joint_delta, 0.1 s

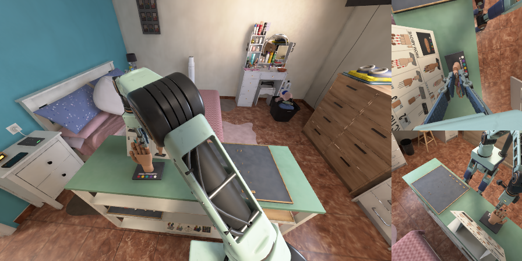R joints -55 39 -16 69 11 73 125, 444 423 1082, -1 0 -100, -100 -7 1, 14. Torso joints 397. Base. Camera 5 142 1543, 76 6 -65, 8 -100 0

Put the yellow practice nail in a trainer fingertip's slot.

R503503500489500508499502 B500500500
